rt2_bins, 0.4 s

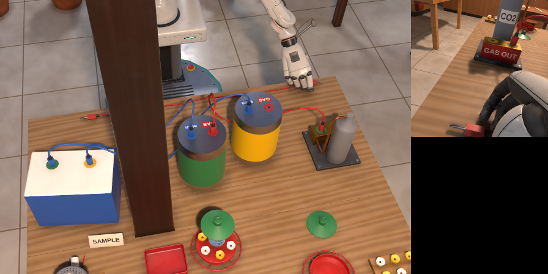R 464 564 7, 4 40 -91, 99 -12 -1, 18, tips 24 39 154, 24 94 156, 9 61 106, -14 57 94, -30 55 85. Base. Camera 1821 -163 1563, -59 13 -79, 19 98 1

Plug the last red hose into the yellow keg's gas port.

0 129 130 120 128 128 128 223 128 128 128 128 128 128 128 128 128 128 128 128 128 128 128 128 128 128
